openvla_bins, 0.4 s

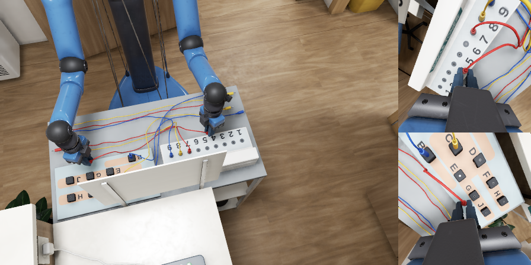R -429 109 1180, 9 50 86, -20 86 -47, 12. L 42 -5 1225, -6 58 82, -58 -68 44, 12. Base. Camera 1248, 3 -41 -91

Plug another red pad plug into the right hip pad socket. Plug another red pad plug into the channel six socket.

155 133 124 123 180 113 0 112 145 115 107 77 135 0 128 128 128
